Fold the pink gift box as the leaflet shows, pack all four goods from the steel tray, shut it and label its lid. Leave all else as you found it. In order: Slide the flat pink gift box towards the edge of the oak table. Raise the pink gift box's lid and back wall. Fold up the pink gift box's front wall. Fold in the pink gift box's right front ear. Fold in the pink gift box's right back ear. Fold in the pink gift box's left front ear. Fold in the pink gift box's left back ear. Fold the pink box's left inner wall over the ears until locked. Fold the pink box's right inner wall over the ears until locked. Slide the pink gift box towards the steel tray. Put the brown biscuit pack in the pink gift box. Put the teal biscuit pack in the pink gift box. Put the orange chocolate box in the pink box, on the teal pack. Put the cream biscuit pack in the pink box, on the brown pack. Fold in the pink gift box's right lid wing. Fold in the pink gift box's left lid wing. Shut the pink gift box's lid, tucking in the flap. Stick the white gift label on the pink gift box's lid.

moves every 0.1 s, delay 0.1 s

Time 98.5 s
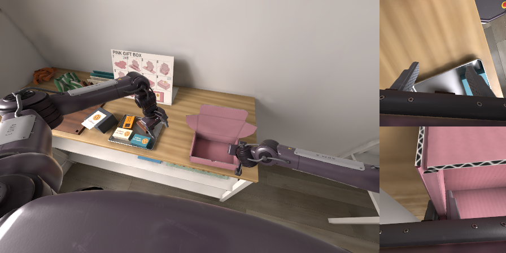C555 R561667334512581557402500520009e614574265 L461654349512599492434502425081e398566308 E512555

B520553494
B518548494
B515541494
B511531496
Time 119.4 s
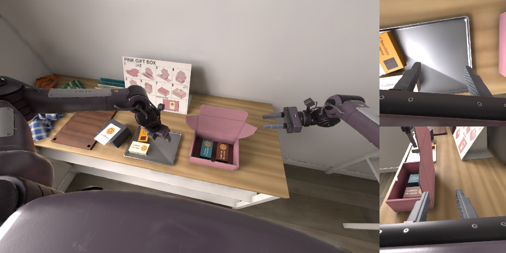C555 R586628347410540518520500598045e617565268 L460651340506599516594500466074e394554300 E512555

L456505520500481500500
L455505519500481500496
L455506519501481500500
L462505516501484500500
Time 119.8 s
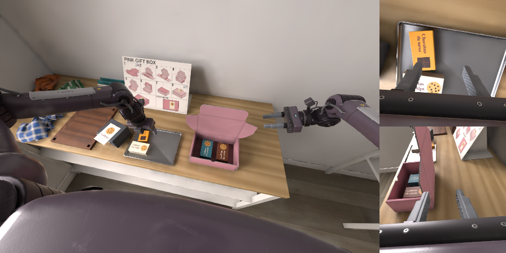C555 R586628347410540518520500598045e617564268 L441654349501598517600500494070e388554293 E512555

L480502507500491500500
L495500501
hold
hold
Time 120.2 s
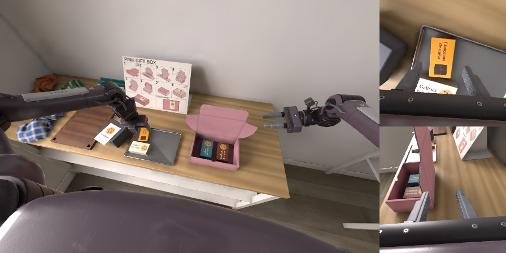C555 R586628347410540518520500598045e617564268 L436655351500598517600500502070e387554292 E512555

L500514494500501501500
L500528490
L500529492500501500500e506507507
L500522497
